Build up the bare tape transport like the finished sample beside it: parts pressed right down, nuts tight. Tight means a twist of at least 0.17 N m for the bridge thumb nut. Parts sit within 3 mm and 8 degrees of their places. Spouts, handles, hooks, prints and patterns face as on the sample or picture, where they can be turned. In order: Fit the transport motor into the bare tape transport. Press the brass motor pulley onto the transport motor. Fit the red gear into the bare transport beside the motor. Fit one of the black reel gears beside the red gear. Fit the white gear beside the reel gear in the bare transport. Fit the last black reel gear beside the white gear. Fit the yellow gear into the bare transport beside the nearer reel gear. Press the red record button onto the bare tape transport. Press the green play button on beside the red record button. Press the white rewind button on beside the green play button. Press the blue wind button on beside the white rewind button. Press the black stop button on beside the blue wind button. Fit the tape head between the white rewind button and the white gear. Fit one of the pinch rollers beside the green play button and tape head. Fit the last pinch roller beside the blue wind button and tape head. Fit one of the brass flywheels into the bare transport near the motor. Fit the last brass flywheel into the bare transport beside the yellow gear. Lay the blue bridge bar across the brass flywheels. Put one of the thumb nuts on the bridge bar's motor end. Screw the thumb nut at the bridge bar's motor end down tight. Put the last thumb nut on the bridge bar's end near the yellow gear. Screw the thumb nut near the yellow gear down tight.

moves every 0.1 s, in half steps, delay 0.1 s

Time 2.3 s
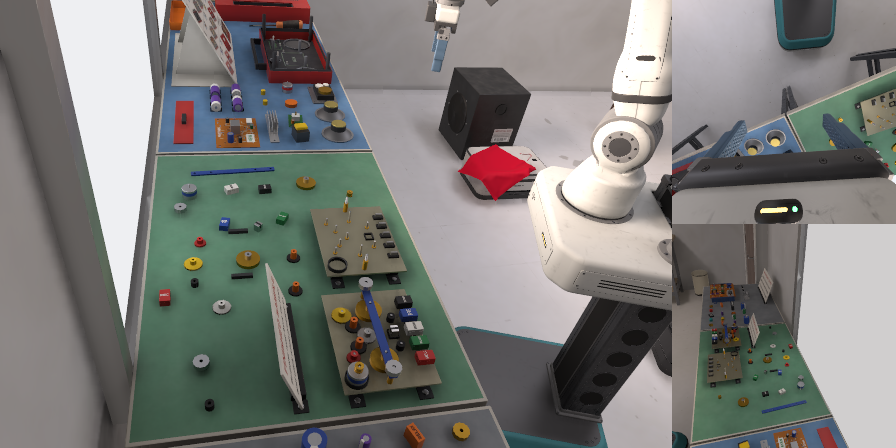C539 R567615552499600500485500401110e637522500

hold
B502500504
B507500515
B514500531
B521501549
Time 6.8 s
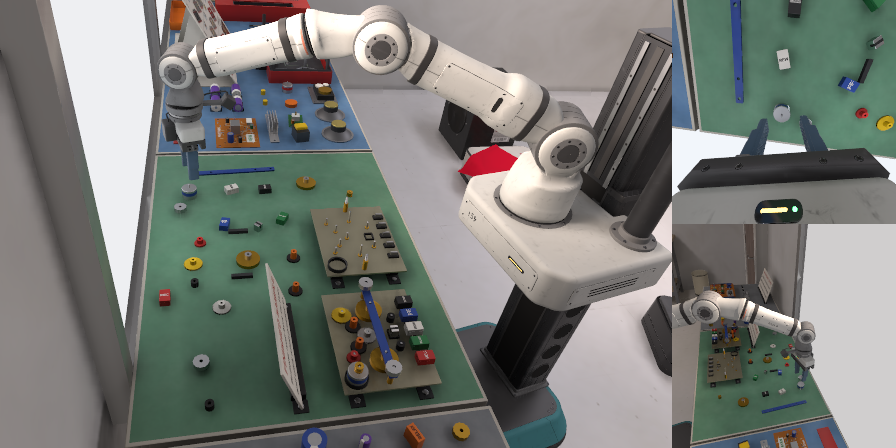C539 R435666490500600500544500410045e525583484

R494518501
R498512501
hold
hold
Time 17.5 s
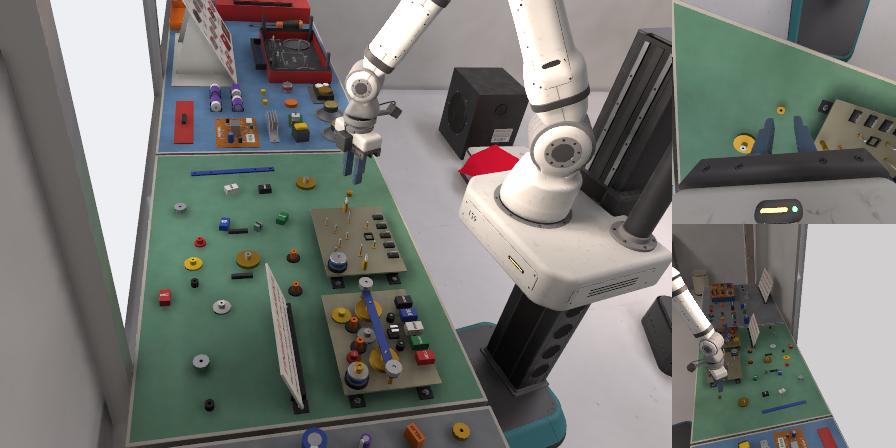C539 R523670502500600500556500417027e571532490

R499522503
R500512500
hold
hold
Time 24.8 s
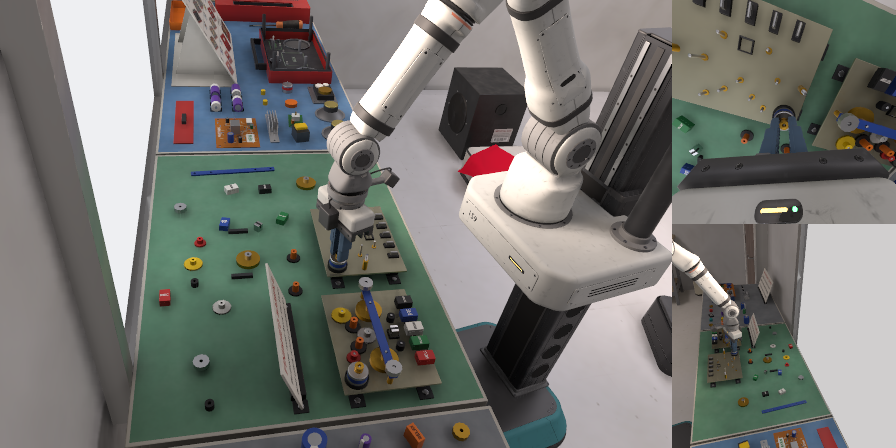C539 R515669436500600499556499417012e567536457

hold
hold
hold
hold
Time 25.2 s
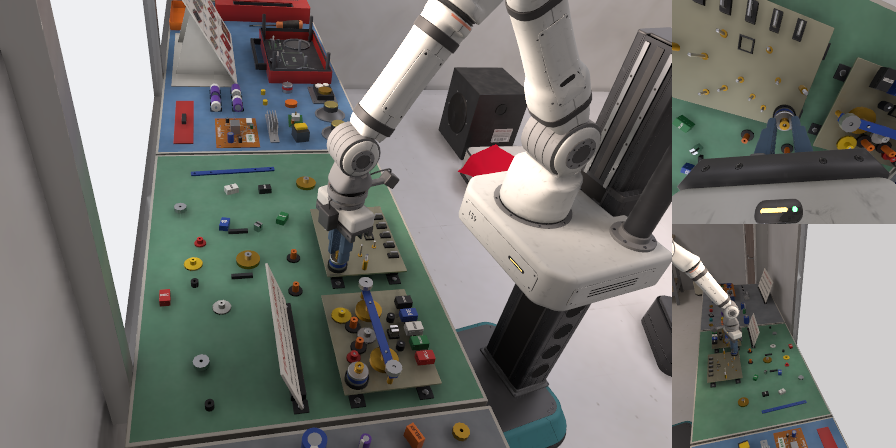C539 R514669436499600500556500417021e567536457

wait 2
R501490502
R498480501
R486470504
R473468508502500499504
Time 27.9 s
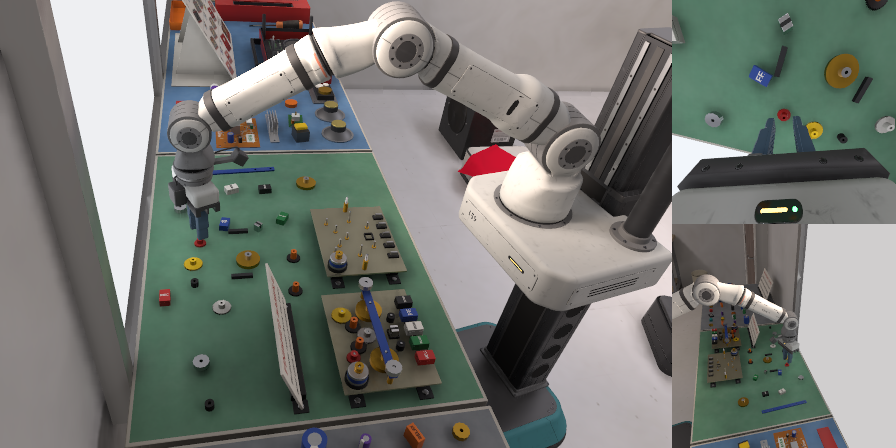C539 R447674452500600500556501417025e530575464

R500518500
R503520501
R503520501
R501516502
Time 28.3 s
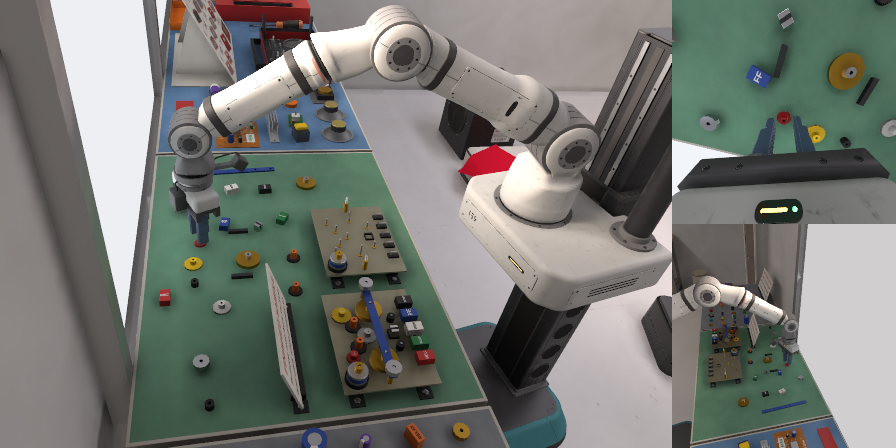C539 R447678452500600500556501417025e529576464

R500512500
R500506500
hold
R500500500500500500475
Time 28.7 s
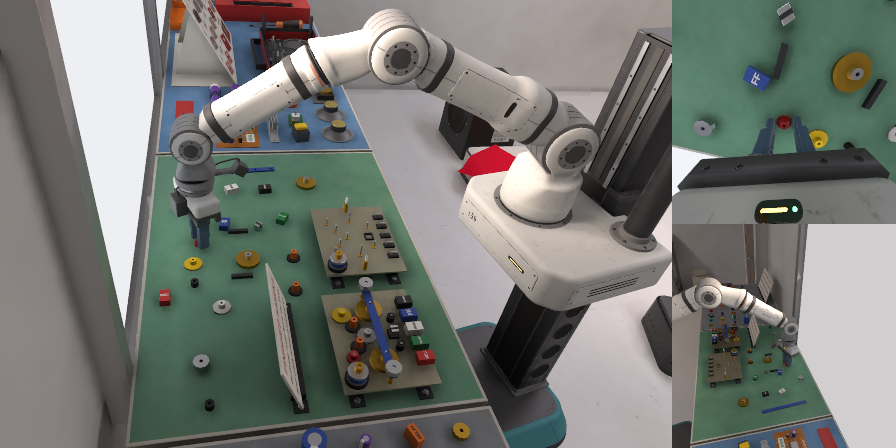C539 R447681452500600500556501417025e528578464

hold
hold
hold
hold
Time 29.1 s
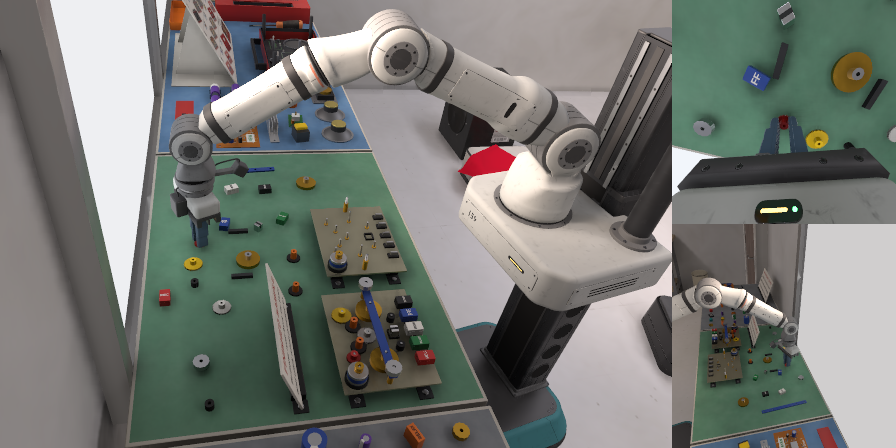C539 R447681452500600500556501417011e528578464

hold
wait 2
R504490500
R511478500500498500500
R525462498500492500500
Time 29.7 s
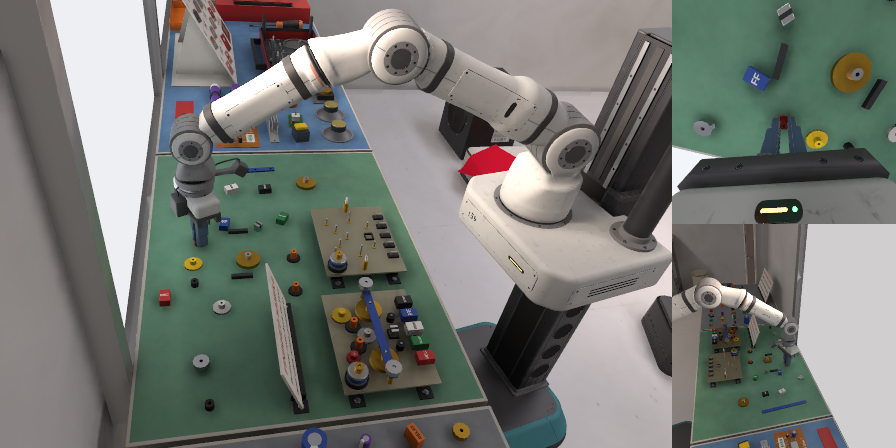C539 R447680452500600500556501417010e529577464

R541452495499486498500
R564450492499478498500
R581456491500472500500
R593470492500470500500
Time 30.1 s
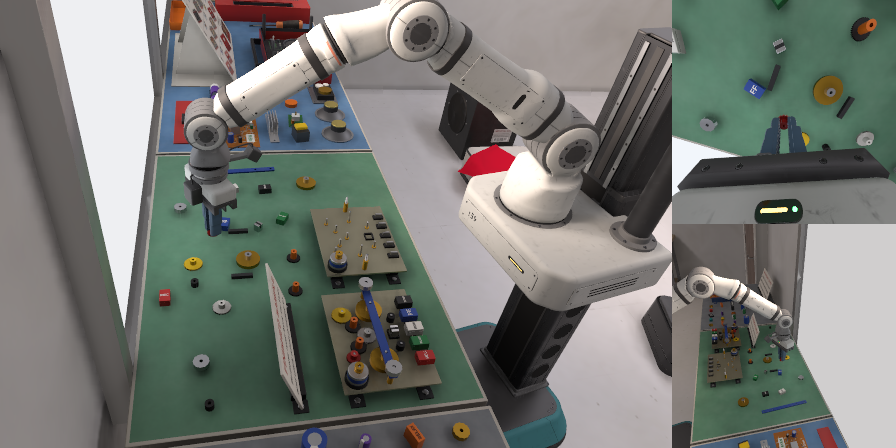C539 R456671451500600500564500423010e535565464

R599484492499468498500
R602494488499466498500
R602498488499466498500
R603500490500466500500
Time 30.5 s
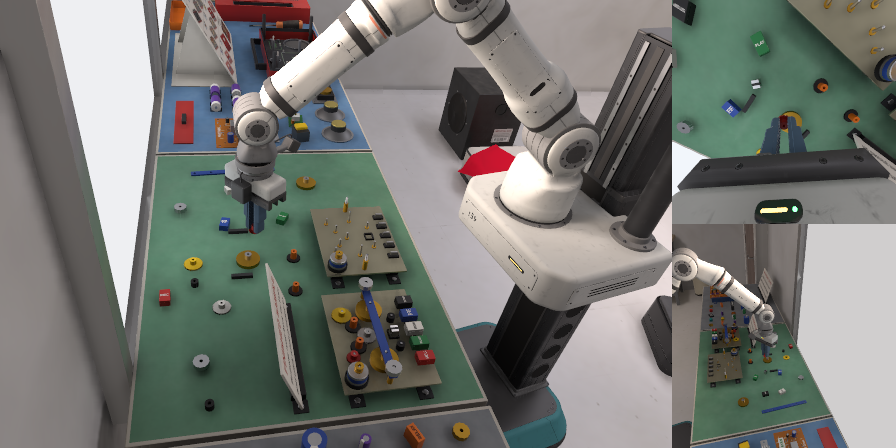C539 R477667449500600500581500441010e548549463

R600500489500466500500
R598500490499468498500
R592500490499468498500
R577500492499474498500
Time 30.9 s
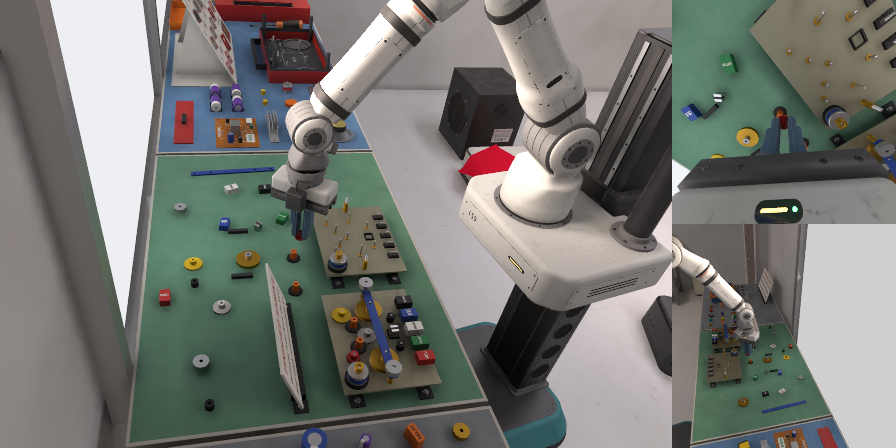C539 R499667447499600500593501463010e560539463

R560500493500480500500
R540504496502486499500
R523506499501492497500
R508508499
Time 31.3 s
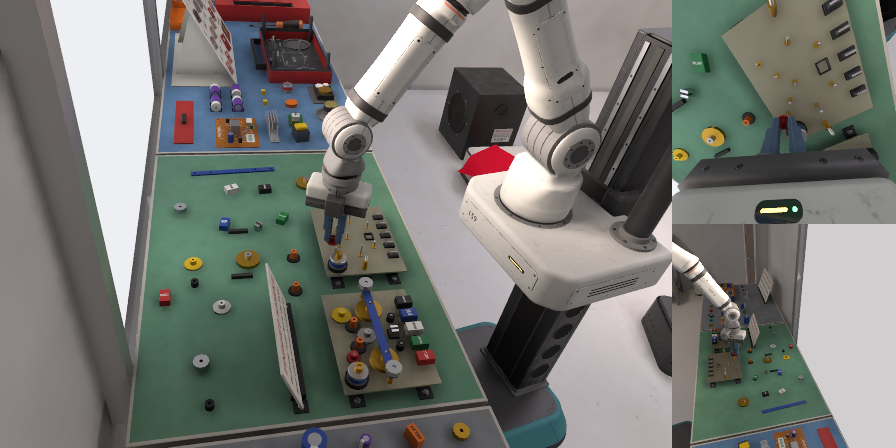C539 R512667445499600500598501479010e567535462

R502506499
hold
hold
hold
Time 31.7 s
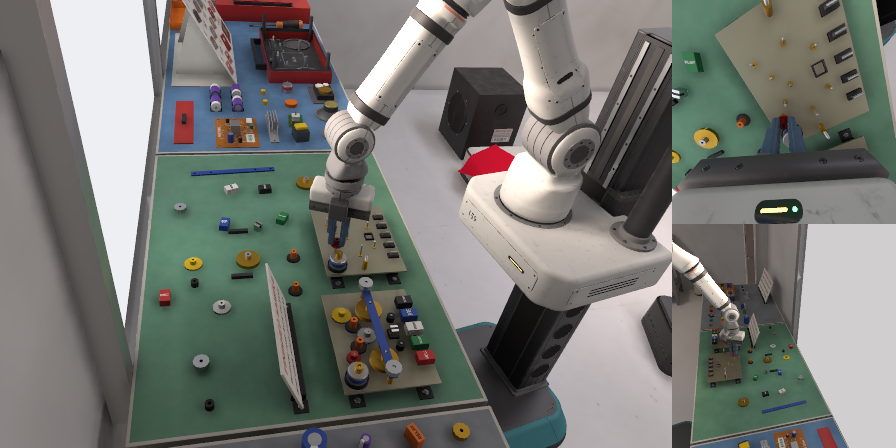C539 R514669445500600500598500480010e567535462

R500502500
R500504500
R500506500
R500510500
R500510500
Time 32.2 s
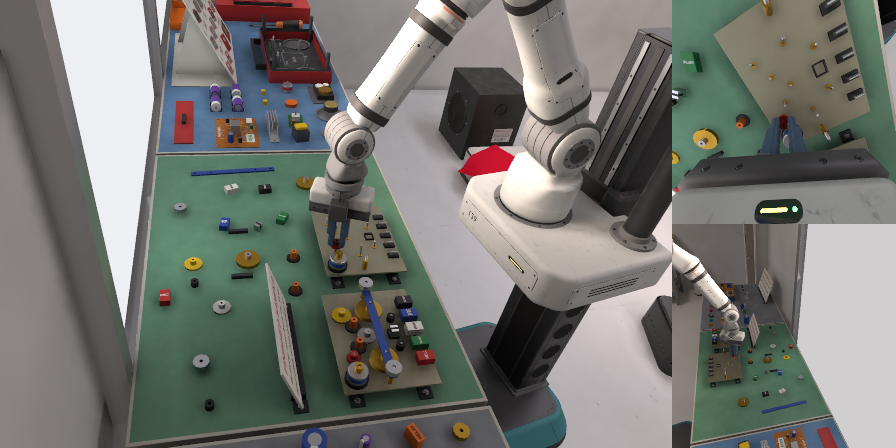C539 R514669445500600500598500480010e566535462

R500510500
R500510500
R500510500
R500510500
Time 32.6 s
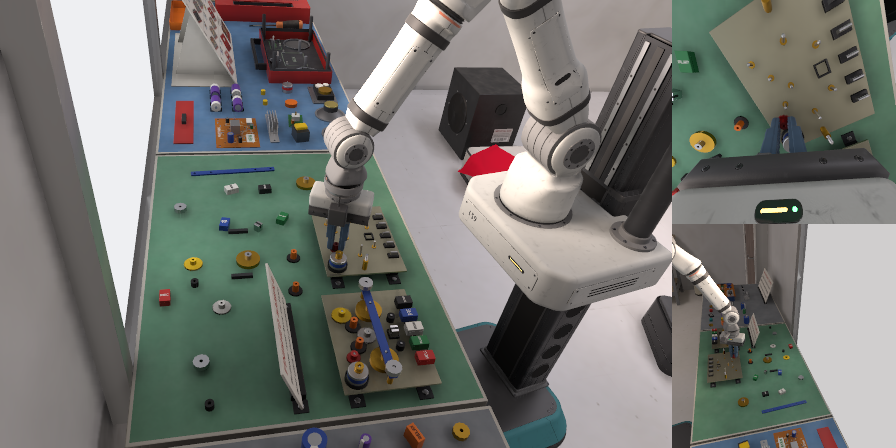C539 R514672445500600500598500480010e564537461

R500510500
R500508500501500502510
R500504500500500500508
hold
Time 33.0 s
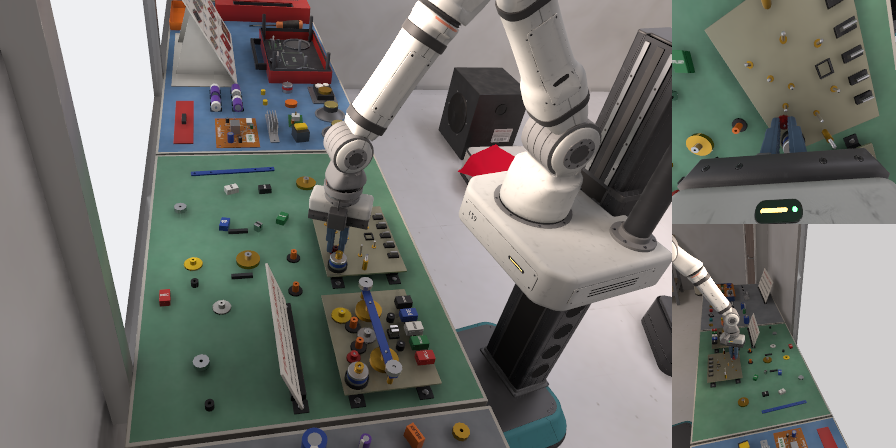C539 R514674445500600500598500480010e563537460

hold
hold
hold
R500490500
R500478500
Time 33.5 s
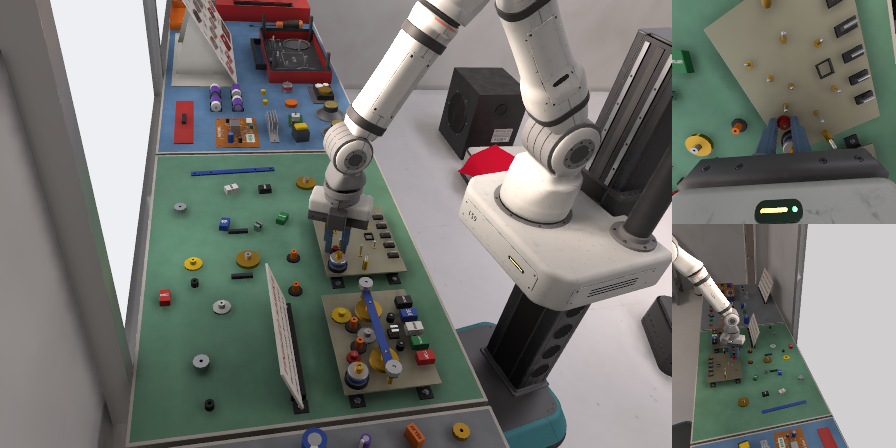C539 R514674445500600500598500480018e563538460

R500464500
R499456498
R492456492500506500500
R486464482500514500506
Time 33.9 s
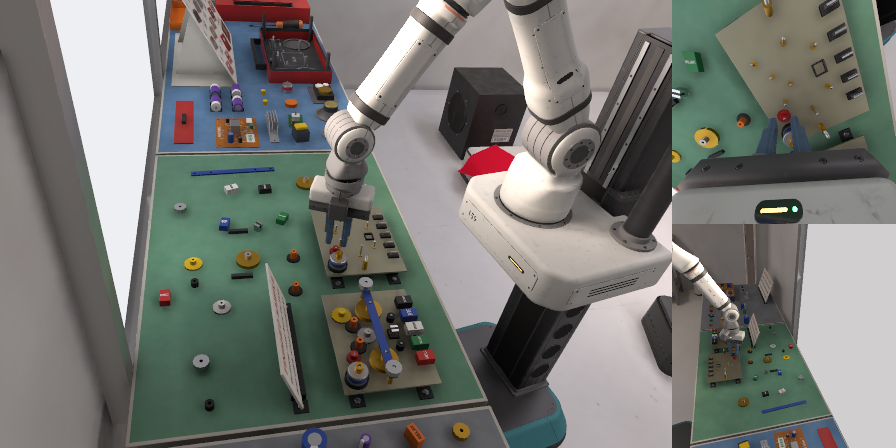C539 R513667445500600500598500480018e568534462

R472478466500524500500
R459492452501532502500
R449502444500540500500
R447508438500544500500
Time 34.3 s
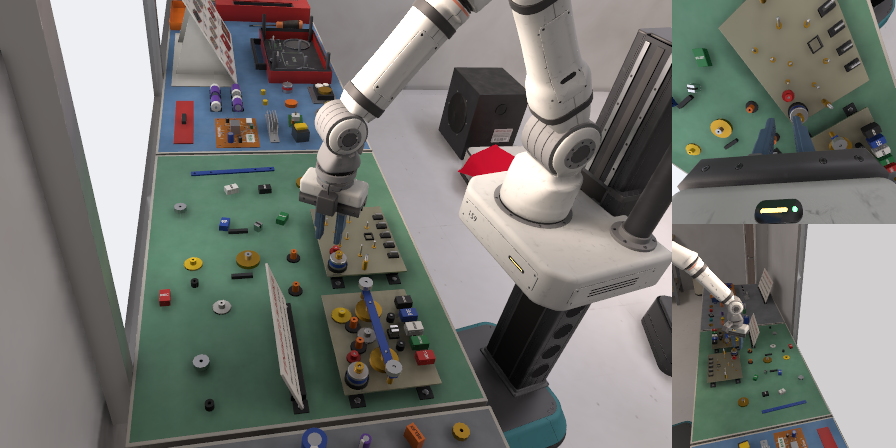C539 R509662440500600500594500467024e568535460

R451520443500540500500
R459532452500532500500
R474538470500522500500
R486540484499512503500
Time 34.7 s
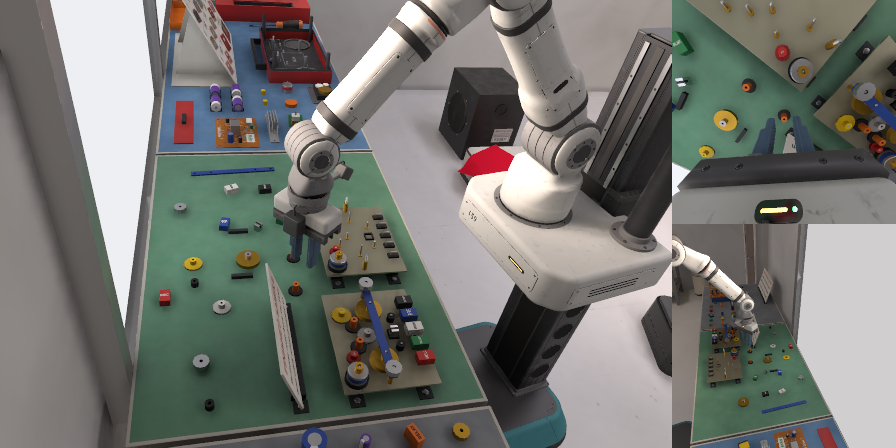C539 R497666426501600500579500438024e559543452

R495532493499506503500
R497522499
R498510501
R500504500
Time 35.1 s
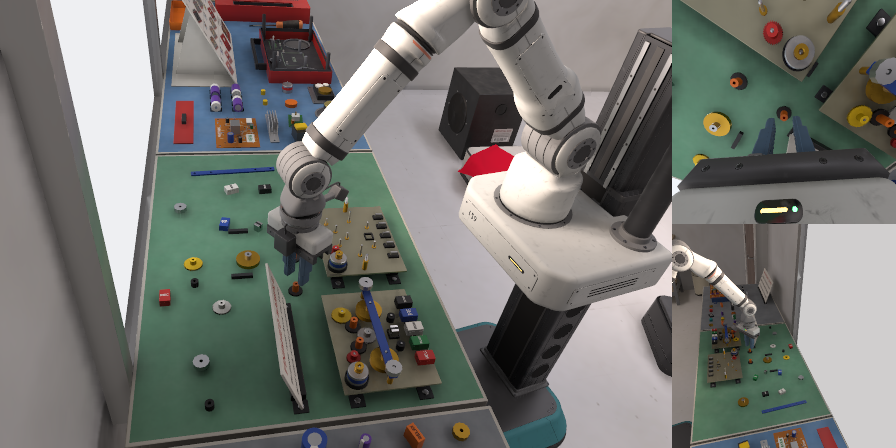C539 R495673424500600500575500434024e555547450

hold
hold
R501504502
R503510501
R502518499
